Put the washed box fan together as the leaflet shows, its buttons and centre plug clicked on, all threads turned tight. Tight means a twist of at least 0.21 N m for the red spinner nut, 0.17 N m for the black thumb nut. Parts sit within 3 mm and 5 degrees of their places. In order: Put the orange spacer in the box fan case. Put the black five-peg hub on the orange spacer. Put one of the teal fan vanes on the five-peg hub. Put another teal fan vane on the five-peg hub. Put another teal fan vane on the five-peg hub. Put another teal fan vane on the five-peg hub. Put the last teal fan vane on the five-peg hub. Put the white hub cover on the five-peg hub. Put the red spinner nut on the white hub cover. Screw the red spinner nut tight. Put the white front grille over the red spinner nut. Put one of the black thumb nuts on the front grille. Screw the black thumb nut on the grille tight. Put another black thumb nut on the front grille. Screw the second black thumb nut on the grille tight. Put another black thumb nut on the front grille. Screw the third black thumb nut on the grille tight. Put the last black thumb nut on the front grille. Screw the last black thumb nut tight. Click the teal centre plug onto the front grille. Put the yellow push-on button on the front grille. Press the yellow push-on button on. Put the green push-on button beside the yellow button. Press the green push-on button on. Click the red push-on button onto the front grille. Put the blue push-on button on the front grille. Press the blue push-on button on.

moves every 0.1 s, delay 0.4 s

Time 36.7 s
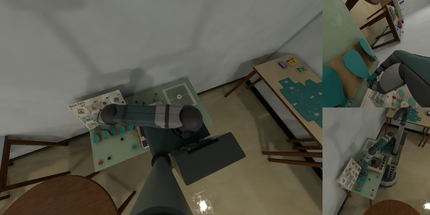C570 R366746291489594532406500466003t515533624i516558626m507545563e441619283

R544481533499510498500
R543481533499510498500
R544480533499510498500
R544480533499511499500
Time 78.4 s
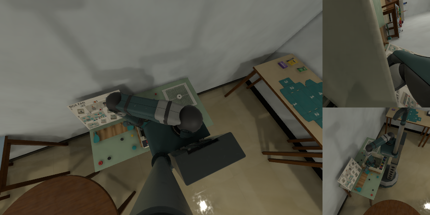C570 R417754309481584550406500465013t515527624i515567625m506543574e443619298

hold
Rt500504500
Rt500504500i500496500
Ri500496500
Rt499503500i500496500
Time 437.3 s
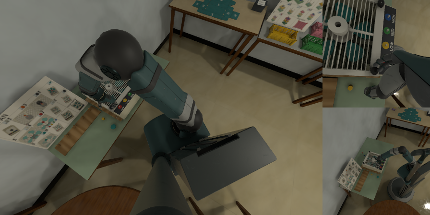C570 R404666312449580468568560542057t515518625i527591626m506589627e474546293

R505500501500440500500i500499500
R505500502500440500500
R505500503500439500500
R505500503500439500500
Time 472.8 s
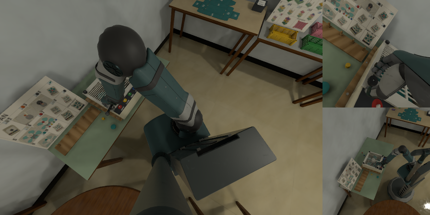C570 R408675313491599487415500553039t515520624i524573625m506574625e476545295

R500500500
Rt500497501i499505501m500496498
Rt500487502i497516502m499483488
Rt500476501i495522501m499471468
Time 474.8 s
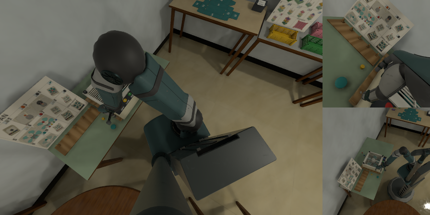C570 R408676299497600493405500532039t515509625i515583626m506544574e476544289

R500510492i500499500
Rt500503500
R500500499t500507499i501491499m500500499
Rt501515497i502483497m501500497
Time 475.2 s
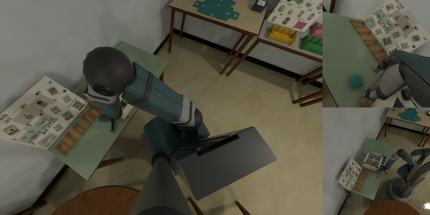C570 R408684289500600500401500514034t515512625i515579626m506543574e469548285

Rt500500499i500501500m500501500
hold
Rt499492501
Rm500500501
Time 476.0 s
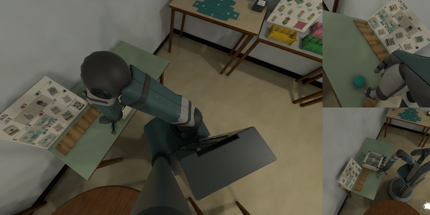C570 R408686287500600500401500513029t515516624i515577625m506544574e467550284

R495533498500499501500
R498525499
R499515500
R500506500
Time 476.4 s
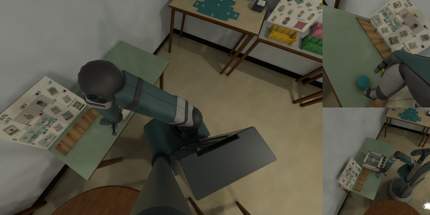C570 R406695286501600500401501512030t515515624i515578625m506544574e462556284

hold
hold
Rt500506500i500495500
hold
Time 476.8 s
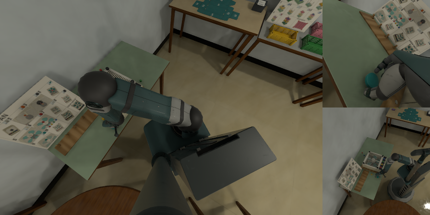C570 R404704286500600500401500511030t515515624i515578625m506544574e454566284

Rt500506500i500495500
Rt500504500i500495500
Rt500504500i500495500
Ri500495500
Rt500503499i500496499m500500499
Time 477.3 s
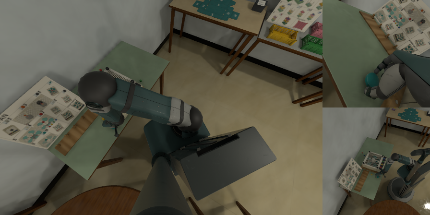C570 R404704286500600500401500511025t515519624i515574625m506544574e454566284

Rt501509498i501490498m500500497
Rt501515496i502485496
Rm500500497
R500496500t501516497i501485496m500500497
R500489500i501485496m500500497
R501483500m500500497
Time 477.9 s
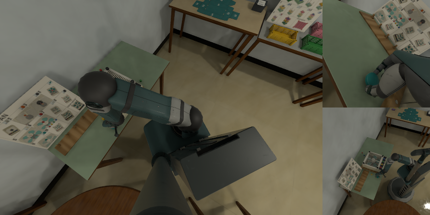C570 R404704286500600500401500511019t515522624i515570625m506544573e454566284

R501482500m500500497
R500486500
Rm500500497
hold
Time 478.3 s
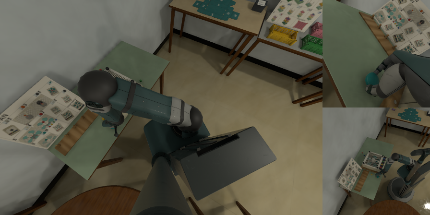C570 R404702286500600500401500511018t515523624i515569625m506544569e455564284

Rm500500497
hold
R500494503
R500483508500502500500m500501499
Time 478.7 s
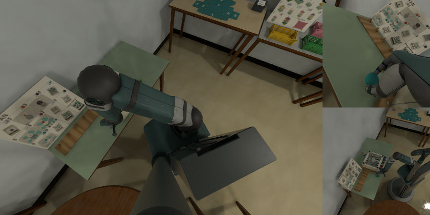C570 R404697286500600500401500511018t515523624i515569625m506544566e458560284

R499470514500503500500
R499459519500504500500
R498452523500505500500
R497450526500506499500
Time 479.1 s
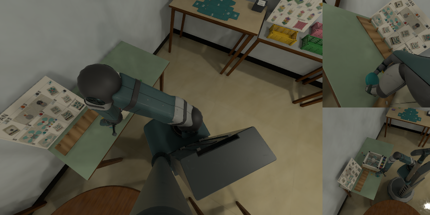C570 R405695286500600500401500511018t515523624i515569625m506544563e459559284

R497451529500506499500
R497454533500507500500
R496464540500508500500
R495479548500510500500
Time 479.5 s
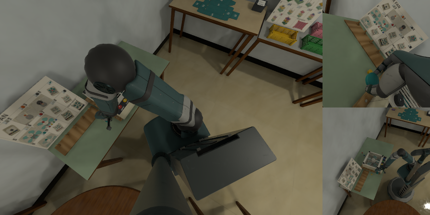C570 R403677294499600500402499518019t515523624i515569625m506545563e470548286

R495492554500510500500
R495500557500510500500
R495504558501510500500
R495507558500510500500
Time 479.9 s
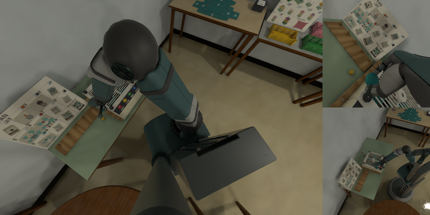C570 R402660309500600500404500529019t515523624i515569625m506545563e483539288

R496510558500510500500
R496512556501509500500
R497513548501507500500
R498514535501505500500
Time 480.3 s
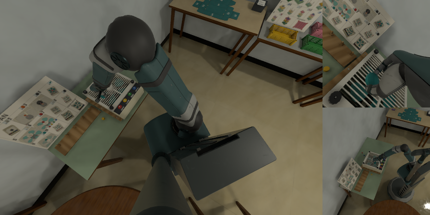C570 R399660332500600500410500543019t515523624i515569625m506545563e481542296

R499512521501503501500
R500507509
R501502503
hold
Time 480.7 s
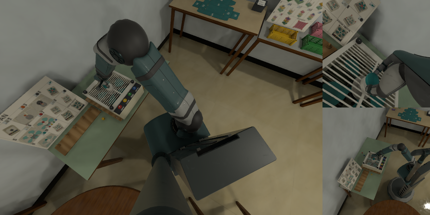C570 R397665353501600499416501554018t515523624i515569625m506545563e476549307

hold
R500503500
R500507499t500515496
R500507499
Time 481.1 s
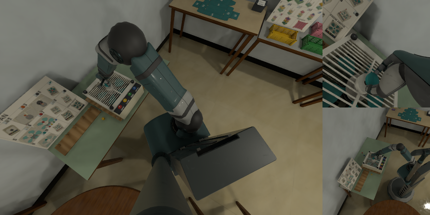C570 R397668357500600500417500555018t515523624i515569625m506545563e474553310

R500506500
R500505500
R500505500
R500504500
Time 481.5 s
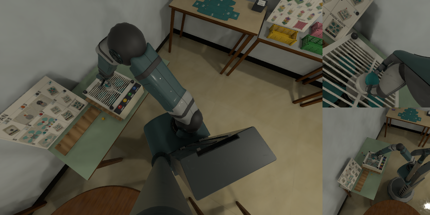C570 R397670357500600500416500555018t515523624i515569625m506545563e474553310

R500504500
hold
hold
hold
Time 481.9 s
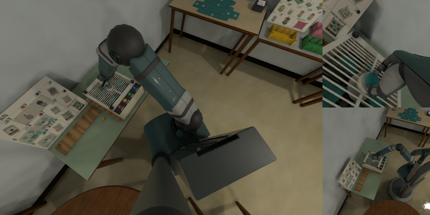C570 R396672357500600500416500555019t514523624i515569625m506545563e473555311

R501498501
hold
R500500500
R500502500t501512498i502489498
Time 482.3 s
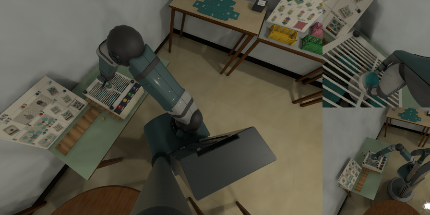C570 R396673357500600500416500555019t514523624i515569625m506545563e472555311

Rt500504499i500496499
Rt500499500i500501500
Rt500497500i500503500
Rt500495500i500505500
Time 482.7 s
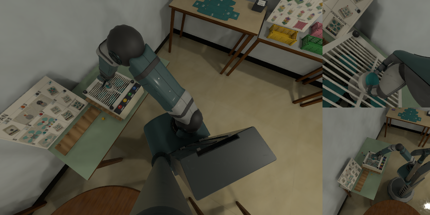C570 R396673357500600500416500555019t514523624i515569625m506545563e473555311

Rt500494500i500507500m500499505
Rt501496500i500505500m500499506
Rm500500506
R500499500m500500506
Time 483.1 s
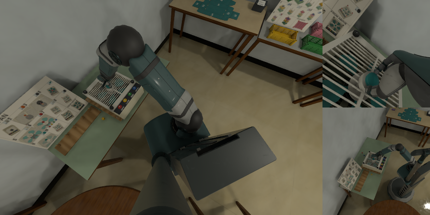C570 R396673357500600500416500555022t514521624i515572625m506545563e472555311

R502492499m500500506
R505486497t500506500i500495500
R511488493t500505500
R515495490t500505500i500495500
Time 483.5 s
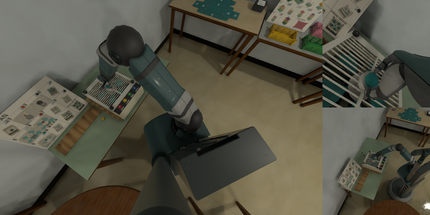C570 R397673357500600500416500555029t515516624i515577625m506544569e472555311

R510499493t500504500i500496500
Ri500496500
R500504500i500498500
R500507500t500504499i500495499
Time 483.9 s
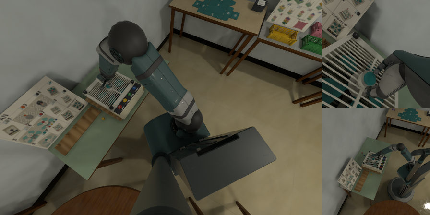C570 R400669355500600500416499555023t515520624i515573625m506544574e475552310

R500507500t500499500i500499500
R501509500t500499500i500501500
R501512500t500499501
R502515499i500502501
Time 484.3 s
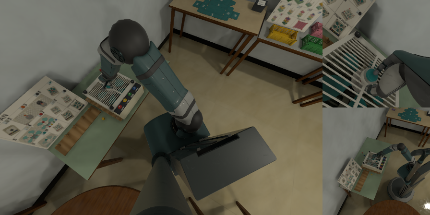C570 R401670354500600500416499555018t515523624i515570625m506544574e476550309

R502518499
R503519499i500504502
R503519499
Ri499506503
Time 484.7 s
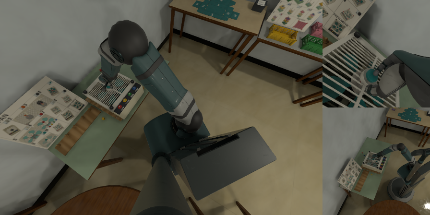C570 R400670354498600501417497555017t515523624i515568624m506544574e475551310

Ri499507503
Ri499508503
R503518499i499509503
R503508499i499510503
R501499500t500496500i500515502
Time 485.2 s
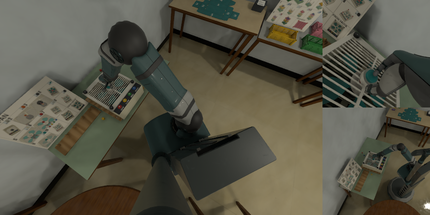C570 R399670355496600502417495555016t515524625i515566624m506544574e474552310

R492497506t500493499i500518500
R484498512t500494500i500517499
R488499509i500501499
Ri500494499
R500503500i500492500
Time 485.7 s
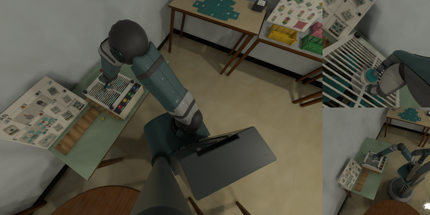C570 R401669354498600501417498555019t515523625i515571627m506544574e476551309

R500507500i500496500
R500509501i500498500
R500509500
R500505500
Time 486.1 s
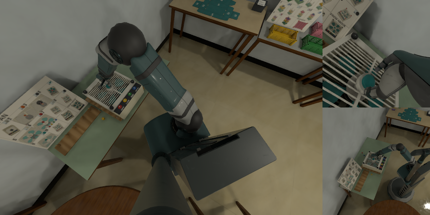C570 R397669357500600500416500555030t515517625i515581626m506544574e474553310

hold
hold
Rt500505500i500494500
hold
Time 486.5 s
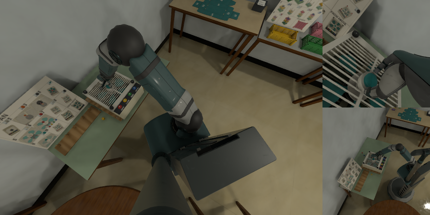C570 R397673357500600500416500555028t515517625i515577626m506544574e473555311

Rt500505500i500494500
Rt500505500i500494500
Rt500500499i500494500
Rt500502499i500497499
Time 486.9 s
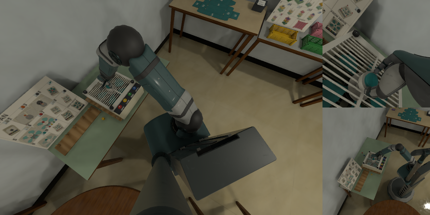C570 R396673357500600500416500555025t515519625i515574626m506544574e472555311

Rt500506498i500494498m500500499
Rt500511498i501491497m500500497
Rt501512498i502488497
Rm500500497
Rm500500497
Rm500500497
